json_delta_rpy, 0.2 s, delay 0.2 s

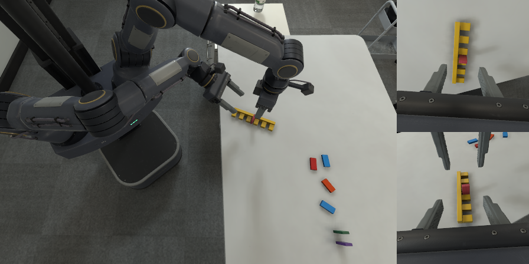R 410 394 86, 75 39 -53, 46 -89 0, 70. L 490 427 110, 1 0 -100, 45 -89 0, 55. Camera 622 57 688, -32 23 -92, 63 78 -2

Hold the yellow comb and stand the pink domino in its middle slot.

{}
